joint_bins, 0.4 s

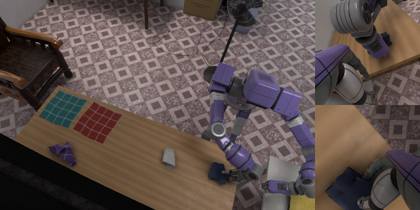R joints 107 -12 -93 59 69 -100 -33, 495 53 847, 20 -81 -54, -13 53 -84, 32, tips 15 23 124, 24 70 125, 7 71 126, -10 41 66. L joints 77 55 -28 92 96 -91 -49, 504 272 952, -1 0 -100, -26 97 0, 17, tips 15 -24 124, 15 -69 125, 7 -44 74, -10 -40 66. Torso joints 387. Base. Camera 964 -211 2184, -47 -21 -86, -43 90 1

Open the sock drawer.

129 122 130 123 129 126 128 117 128 122 128 128 134 128 128 134 128 128 128 128 128 128 128 128 128 128 128 46 128 128 128 128 128 128 128 128 128 128 128 128 128 128 128 128
